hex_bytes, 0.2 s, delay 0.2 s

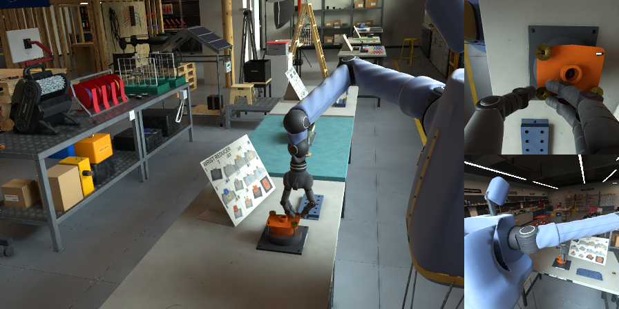R 215 769 1467, 0 100 0, -94 0 34, 15, tips 0 -21 177, 15 16 178, -15 18 179. Base. Camera 871, -2 33 94, 100 5 0

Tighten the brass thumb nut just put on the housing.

800800800800800800D4D8007DD80280081A801800815801800800800
